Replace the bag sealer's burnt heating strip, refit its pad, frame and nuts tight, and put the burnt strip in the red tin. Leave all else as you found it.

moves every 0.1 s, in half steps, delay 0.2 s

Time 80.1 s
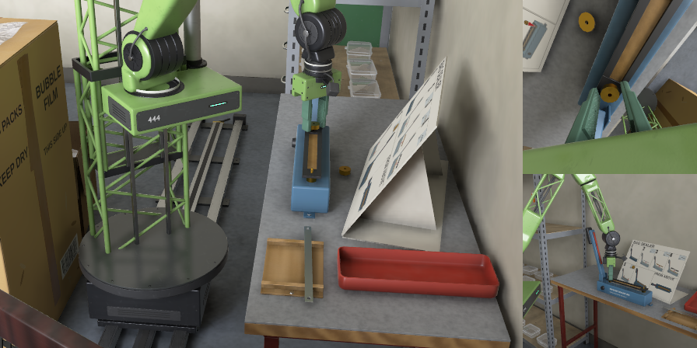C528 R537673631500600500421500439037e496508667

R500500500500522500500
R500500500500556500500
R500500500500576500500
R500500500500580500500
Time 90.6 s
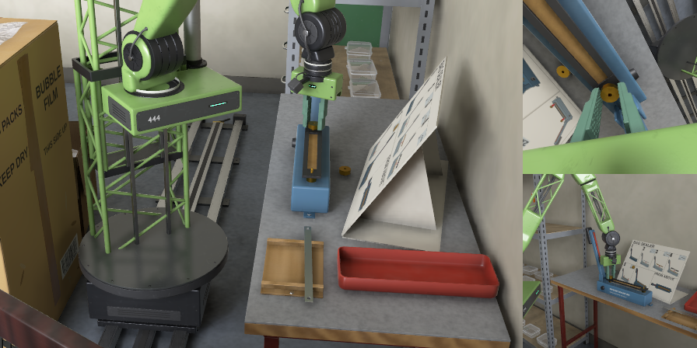C528 R537673631500600500408500538026e496508668

R500500500500420500500
R500500500502422501500
R500500500502428501500
R500498500500440500510
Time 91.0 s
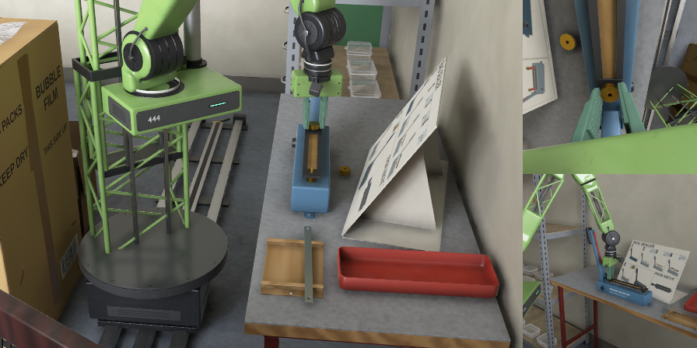C528 R537673631500600500402500478026e495508668

R500498500500466500509
R500500500500488500500
hold
hold
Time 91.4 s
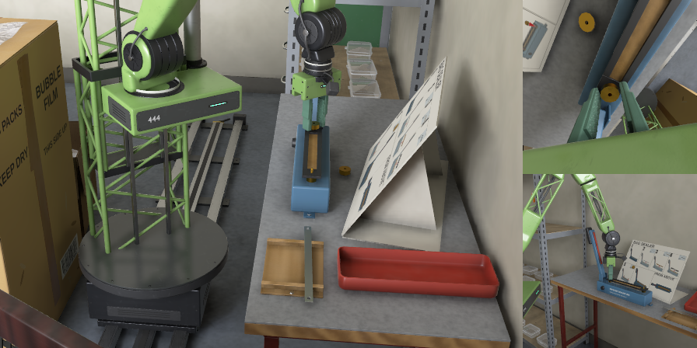C528 R537673631500600500420500440036e495508668

hold
R500500500500534500500
R500500500500570500500
R500500500500582500500
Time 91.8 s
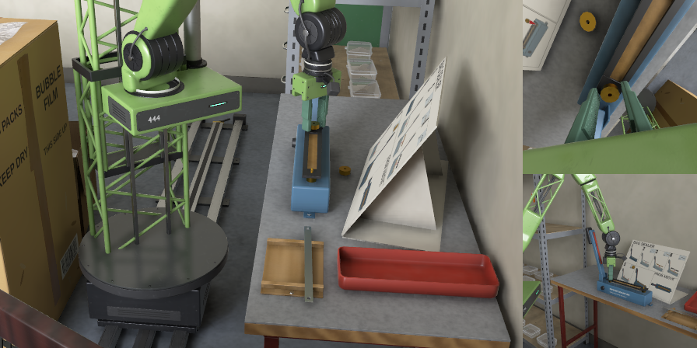C528 R537673631500600500419500441036e495508668

R500500500500582500500
R500500500500580500500
R500500500500580500500
R500500500500582500500
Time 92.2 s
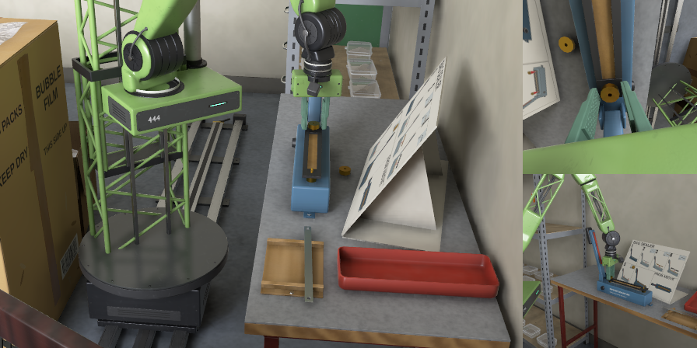C528 R537673631500600500400500506036e495508667

R500500500500582500500
R500500500500580500500
R500500500500580500500
R500500500500582500500
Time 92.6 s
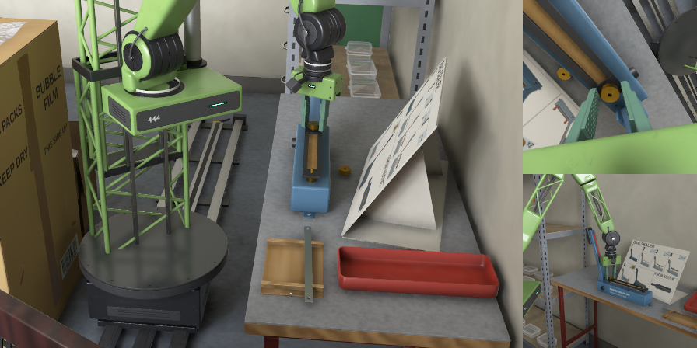C528 R537673631500600500418500557036e495508667

R500500500499582502500
R500500500499580502500
R500500500500580500500
R500500500500582500500
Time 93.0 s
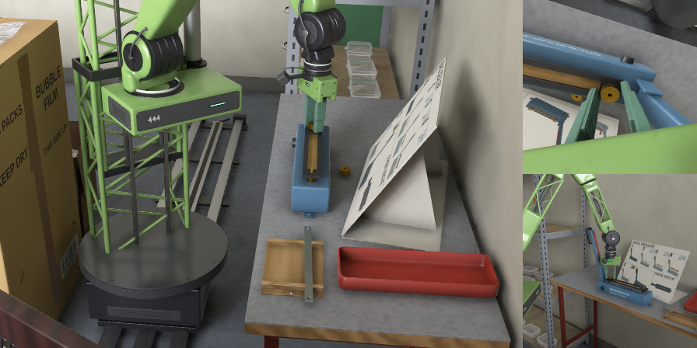C528 R537673631500600500473500596036e496508668

R500500500500582500500
R500500500500580500500
R500498500500580500500
R502500501500580500500
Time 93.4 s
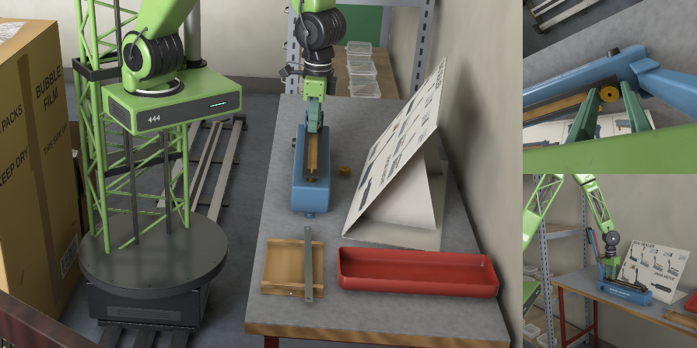C528 R537673631500600500526500597036e495508668

R500500500500572500500
R500500500500556500500
R500500500500530500500
R500500500500510500500
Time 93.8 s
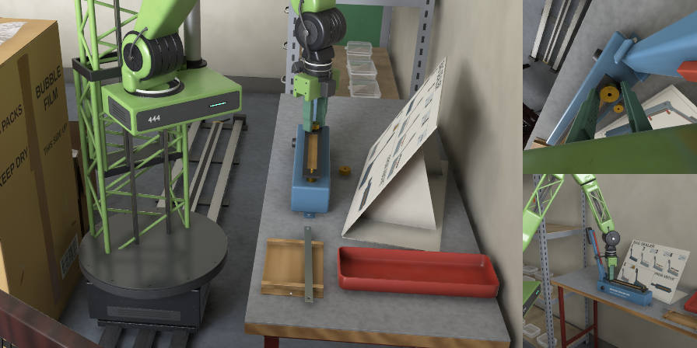C528 R537673631500600500574500568036e495508668

hold
R499500502500500500479
hold
R500500500
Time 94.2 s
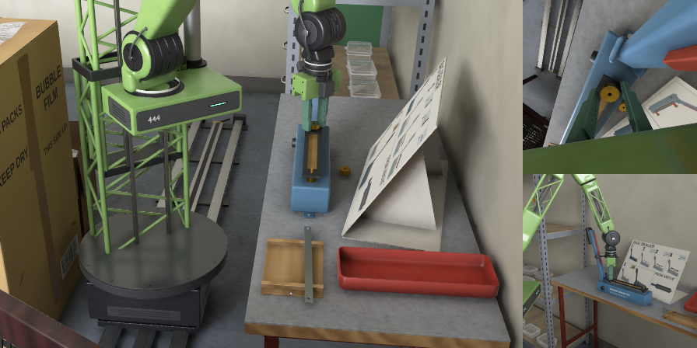C528 R537673631500600500579500561034e495508668

hold
hold
hold
R501498498500492500500
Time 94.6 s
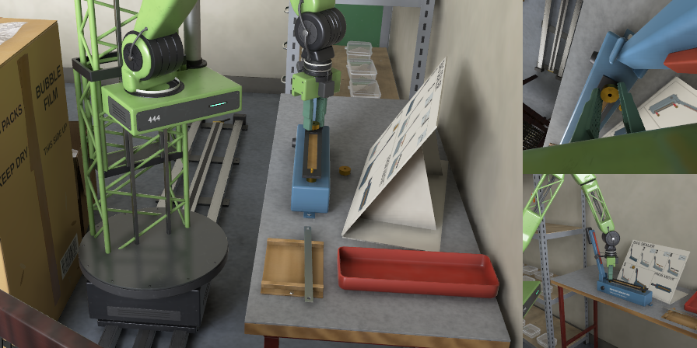C528 R537673631500600500579500561026e495508668

R501498498500462500500
R501498498500432500500
R501498498500420500500
R500498500500418500500
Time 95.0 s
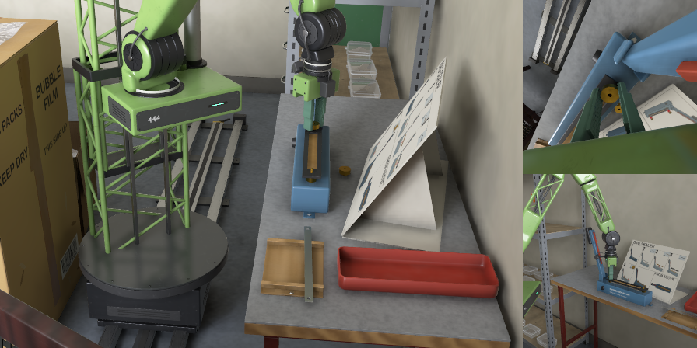C528 R537673631500600500566500575026e495508668

R502498501501418498500
R502498501501418498500
R500498500500418500500
R500498500500418500500
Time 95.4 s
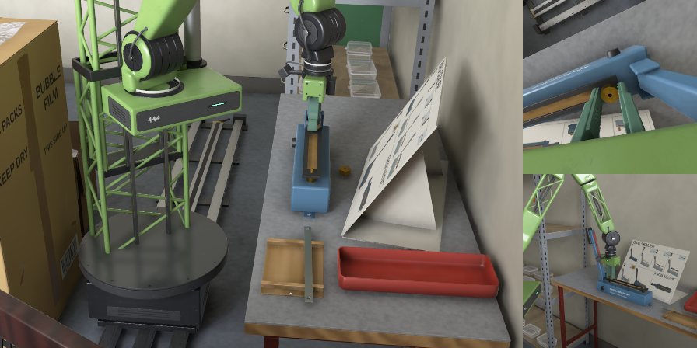C528 R537673631500600500511500599026e495508668

R502498501501418498500
R502498501501418498500
R502498501500418500500
R502498501500420500500
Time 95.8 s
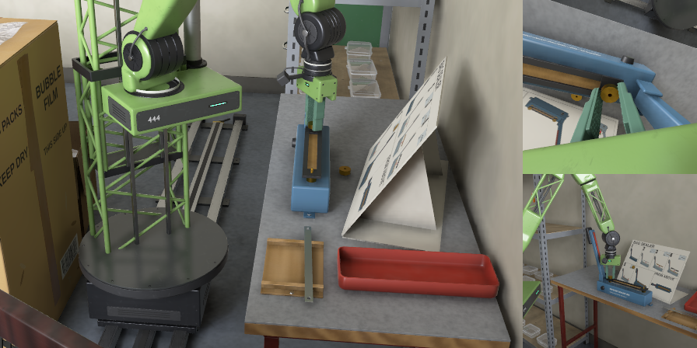C528 R537673631500600500444500583026e495508668

R502498501500420500500
R500498500502418501500
R500498500502418501500
R502498501501420498500
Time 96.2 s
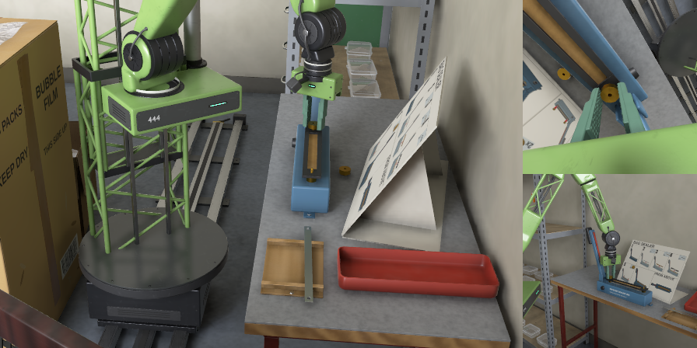C528 R537673631500600500406500535026e495508668

R502498501501420498500
R500500500500418500500
R500500500500420500500
R500498500500430500500
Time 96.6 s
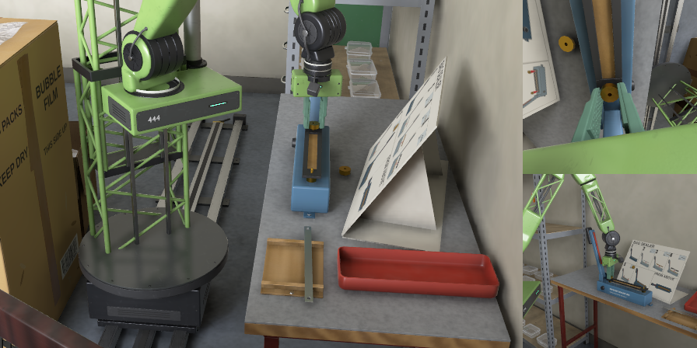C528 R537673631500600500402500483025e495508668

R500498500500446500511
R500498500500470500500
hold
R500500500
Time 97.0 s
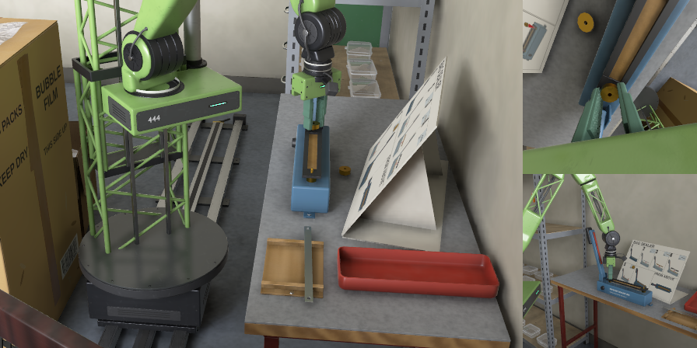C528 R537673631500600500420500440028e495508668

R500502500500512500500
R500500500500542500500
R500500500500568500500
R500500500500580500500
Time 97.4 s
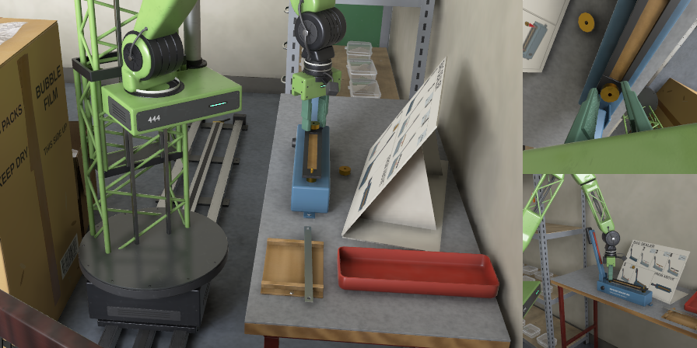C528 R537673631500600500413500450036e495508668

R500500500500582500500
R500500500500582500500
R500500500500582500500
R500500500499580502500
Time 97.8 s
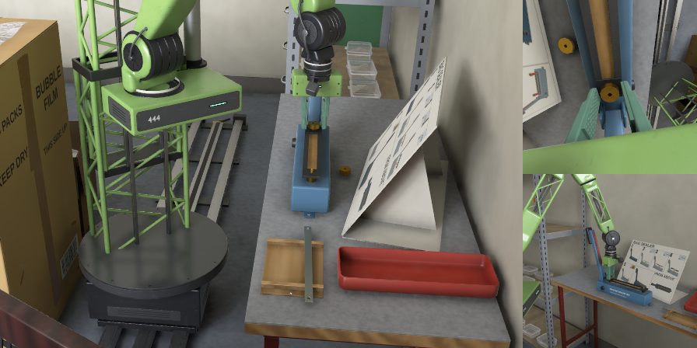C528 R537673631500600500400500501036e495508668

R500500500499580502500
R500500500500582500500
R500500500500582500500
R500500500500580500500
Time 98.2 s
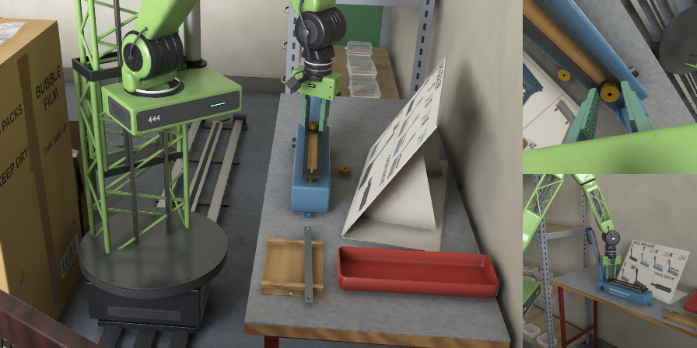C528 R537673631500600500419500559036e495508668

R500500500500580500500
R500500500500582500500
R500500500500582500500
R500500500500580500500
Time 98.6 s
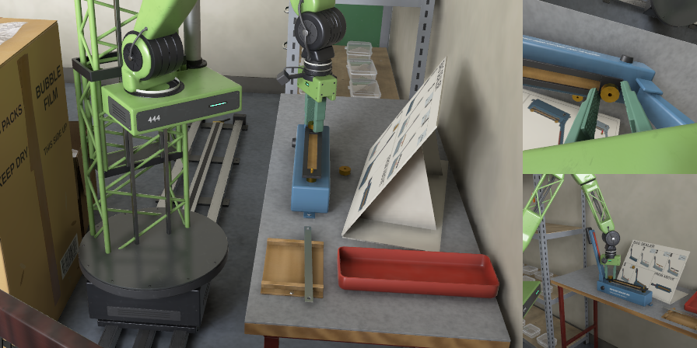C528 R537673631500600500476500597036e495508668

R500500500500580500500
R500500500500582500500
R500500500500582500500
R500500500500576500500
